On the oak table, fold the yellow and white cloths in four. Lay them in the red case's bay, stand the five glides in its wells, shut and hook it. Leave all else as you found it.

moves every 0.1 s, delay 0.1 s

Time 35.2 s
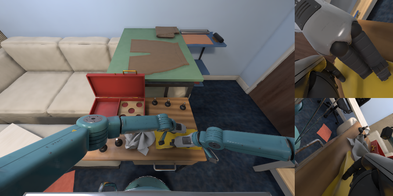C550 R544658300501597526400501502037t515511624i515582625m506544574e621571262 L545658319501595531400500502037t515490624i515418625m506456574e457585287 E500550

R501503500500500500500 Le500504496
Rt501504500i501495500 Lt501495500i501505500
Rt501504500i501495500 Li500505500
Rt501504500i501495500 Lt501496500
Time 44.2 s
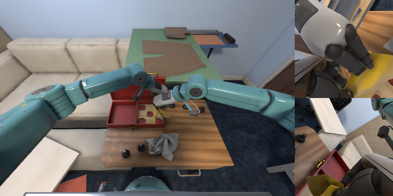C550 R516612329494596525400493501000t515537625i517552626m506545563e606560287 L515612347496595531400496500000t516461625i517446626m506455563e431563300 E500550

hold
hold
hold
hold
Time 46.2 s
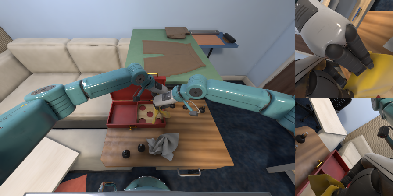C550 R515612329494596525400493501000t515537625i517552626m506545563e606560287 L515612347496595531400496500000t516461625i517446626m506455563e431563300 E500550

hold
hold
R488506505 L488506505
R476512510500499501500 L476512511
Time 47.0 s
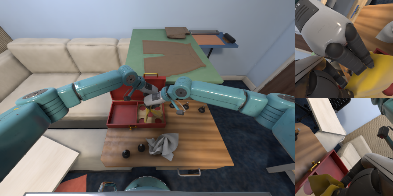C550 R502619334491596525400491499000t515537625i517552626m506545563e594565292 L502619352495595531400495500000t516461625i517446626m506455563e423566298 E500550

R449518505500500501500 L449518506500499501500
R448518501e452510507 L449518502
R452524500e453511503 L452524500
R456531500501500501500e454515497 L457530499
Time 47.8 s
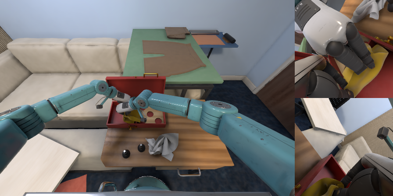C550 R465640337487596525401487499000t515537625i517552626m506545563e555577294 L465640355494595530400494499000t516461625i517446626m506455563e406573286 E500550

R477524501 L477524500
R480520500 L481520500
R484516500 L485515500
R488512500 L488511500
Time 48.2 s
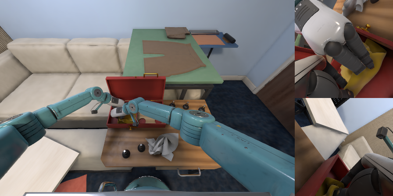C550 R455650337487596525401486499000t515537625i517552626m506545563e538580288 L455651355493595531400493499000t516461625i517446626m506455563e406577283 E500550

R494507499 L493507500
R498503500
hold
hold
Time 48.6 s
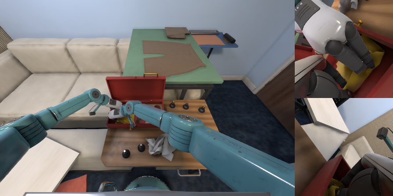C550 R452654337487596526401486499000t515537625i517552626m506545563e530580284 L452654355493595531400493499000t516461625i517446626m506455563e406579283 E500550

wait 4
L500500501
hold
hold
hold
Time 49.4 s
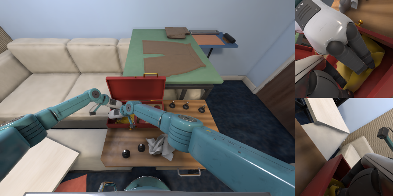C550 R452654337487596526401486499000t515537625i517552626m506545563e530579284 L452654355493595531400493499000t516461625i517446626m506455563e406579283 E500550

Rt502519493i503481492 Lt501482493i502520492m500500501
Rt501508496i500495497m500499505 Lt500494497i500507497m500501505
Rt500494499i498512501m500500506 Lt500508499i498492499m500499507
Rt501489500i499515500m500498508 Lt499512499i497485499m500501509
Rt501487500i499515499m500500504 Lt499513500i497485499m500501508
Rt500491500i499509499m500500502 Li499490500m500502505
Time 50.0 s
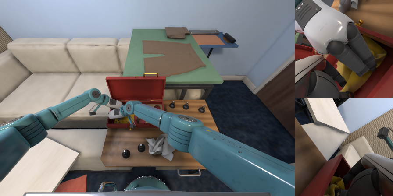C550 R452654337487596526401486499003t515534624i516560626m506544569e530579284 L452654355493595531400493499003t516466624i516441625m506455569e406579283 E500550

Rt500497500i500503500m500500502 Lt500503500i500498500m500500502
Rm500500502
Ri500499500m500500502 Li500501500
Rm500500502
R500494500 L500494500
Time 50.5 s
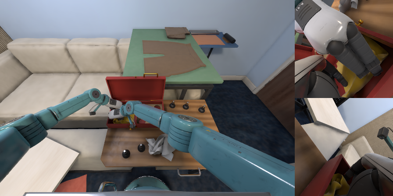C550 R452654337487596526401486499015t515526624i515568626m506543573e530579284 L452654355493595531400493499015t515474624i516432625m506456574e406579283 E500550

R500483500 L500483499e489489501
R503470500 L500470498
R507459496 L501459496
R517457489e550484526 L503458489
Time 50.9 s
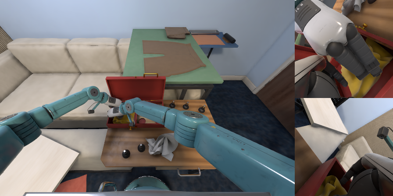C550 R452647337487596526401487499014t515526625i515568625m506543574e537578288 L452647355493595531400493499015t515474624i515432625m506456574e402575283 E500550

R530464480e559487520 L504464481
R540474474499500501500e562493510 L505474475
R544479472 L506480473
R543483473 L506484473
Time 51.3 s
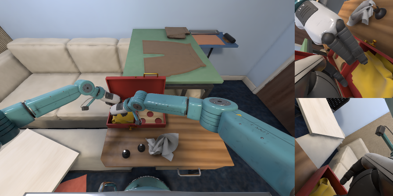C550 R463632330486595527401486499014t515526625i515568625m506543574e560573296 L453632348493595531400493499015t515474624i515432625m506456574e393568279 E500550

R539486475 L505487475
R528491482 L504490482
R513496491 L502495491
R503499498
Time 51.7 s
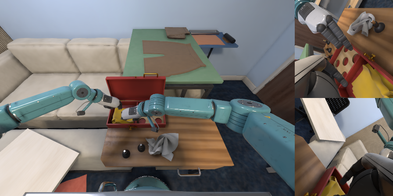C550 R479626320486595527401486499014t515526625i515568625m506543574e579573294 L456626338493595531400493499015t515474624i515432625m506456574e387565275 E500550

hold
hold
B500498500
B499490500
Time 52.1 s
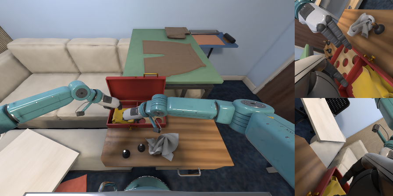C550 R480626320486596526401486499014t515526625i515568625m506543574e580573294 L456626338493595531400493499015t515474624i515432625m506456574e387565275 E500550

B497476501
B496462501
B496456501
B496460501
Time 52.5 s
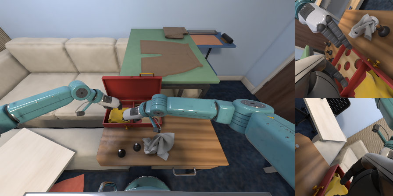C550 R480626320486596526401486499014t515526625i515568625m506543574e580573294 L456626338493595531400493499015t515474624i515432625m506456574e387565275 E500550

B497472501
hold
hold
hold
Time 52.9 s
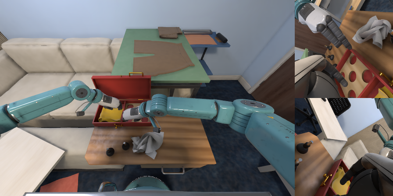C550 R479626320486596526401485499014t515526625i515568625m506543574e579573294 L455626338493595531400493499015t515474624i515432625m506456574e386565275 E500550

hold
hold
hold
hold
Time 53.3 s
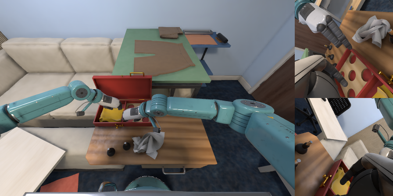C550 R480626320486596526401486499014t515526625i515568625m506543574e579573294 L456626338493595531400493499015t515474624i515432625m506456574e387565275 E500550

R504502499499505500500t500497500i500503500 L503502497499498500500t500503500i500497500
R509505497498510499500t500492500i500508500 L506504494497496500500
R513507496497515498500i500507500 L509506490496495500500
R515508496497518498500 L510507489495494500500
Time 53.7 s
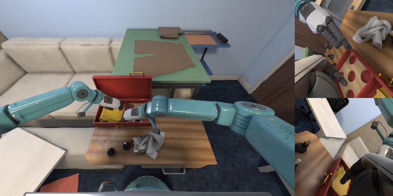C550 R481627319488596525401486506018t515524625i515571625m506543574e581575292 L457627336492595529400493496017t515476624i515430625m506456574e387566275 E500550

R516509496497519499500 L511508488495493500500
R517509496497519499500 L511508488495493500500
R517508496497519499500 L511508488495493499500
R516508496497519500500 L511508488494493499500
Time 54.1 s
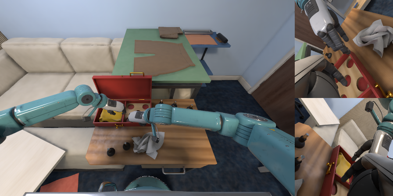C550 R488630317496597523406489532026t515518624i515575625m506543574e584583286 L461630331490597521401492487019t515477624i515430625m506456574e389568275 E500550

R516508496497519500500 L511508489494493499500
R517509496497519500500 L511507489495493499500
R517509496497519500500 L510508488495493499500
R516509495496519500500 L510508488495493499500
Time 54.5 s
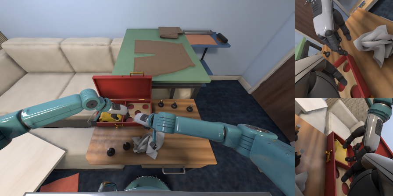C550 R496634315502598518418491557026t515518624i515575625m506543574e586589279 L466633326490599512403493478019t515477624i515430625m506456574e390570275 E500550

R516509496496519500500 L510508488495493499500
R517509496497519501500e502509488 L511508488495494499500
R517509496497519501500 L511508488495494498500
R517509496497519501500 L511508488495493498500
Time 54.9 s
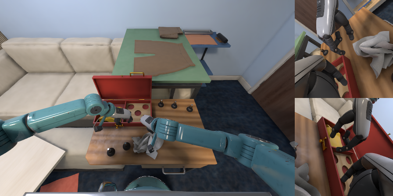C550 R503637314505599512437494578026t515518624i515575625m506543574e587594273 L470636321490599504405492469019t515477624i515430625m506456574e392574275 E500550

R516508496497519501500 L510508488495493498500
R517508496497519502500 L510507489495493498500
R517509496498518502500 L510508489495493498500
R518509496498519502500 L510508488495493498500
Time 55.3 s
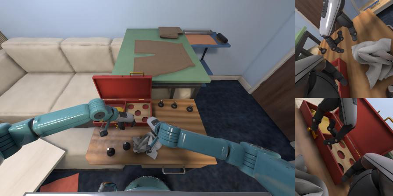C550 R510641312505600505461497592026t515518624i515575625m506543574e588598267 L474640315493600496409492460019t515477624i515430625m506456574e394577274 E500550

R517510496497519502500 L510509488495493498500
R517511496497519502500 L510510489495493498500
R516514496498517502500e501505488 L509514489496494498500
R514517496499515502500e501504488 L508516490496495498500
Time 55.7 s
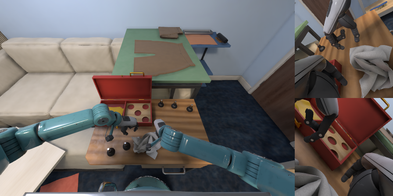C550 R517645310502600500487500599026t515518624i515575625m506543574e588601261 L479643310497599488413491452019t515477624i515430625m506456574e396581272 E500550

R510520497499511501500e500504490 L505520493497496498500
R506521498500507501500 L503521496
R502514500 L502515498
hold
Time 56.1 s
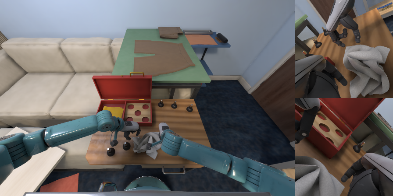C550 R521653309500600499504501600026t515518624i515575625m506543574e588603256 L481651307500599483416491447019t515477624i515430625m506456574e399585270 E500550

R500501500
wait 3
L499500500
hold
L499500500
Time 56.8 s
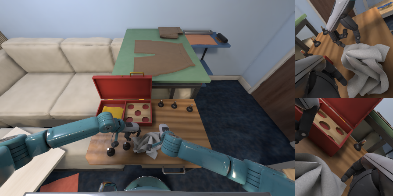C550 R521654308500600499505501600026t515518624i515575625m506543574e588603256 L482653307500599484416491447019t515477624i515430625m506456574e399586270 E500550

hold
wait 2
R500505500 L500505500500499500500
R500511501499500500500 L501511500
R500512500 L501511499
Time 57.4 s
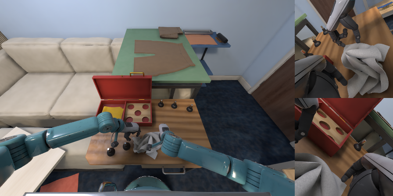C550 R521655309500600499505501600026t515518624i515575625m506543574e588603256 L481653307500599484416491447019t515477624i515430625m506456574e399586269 E500550

R500508500 L501508500
R499504500 L500504500
L500502500
hold
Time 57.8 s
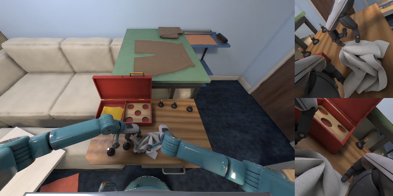C550 R521658309500600499505501600026t515518624i515575625m506543574e588603255 L482657307500599484416491446019t515477624i515430625m506456574e400587269 E500550

R500503499
hold
Rt500507500i500496500 Lt500495500i499504500
R500503499500500500500
Li500505500
Rt500506500i500496500 Lt500496500i500505500
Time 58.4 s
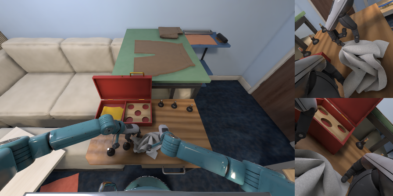C550 R521658309500600499505501600022t515521625i515573625m506543574e588603255 L482657307500599484416491446015t515474624i515432625m506456574e400587269 E500550

Rt501506500i500496500 Lt500496500i500505500
Ri500496500 Li500505500
Rt501506499i500496500 Lt500497500i501505500
Rt501506499i500496500 Lt500497500i501505500
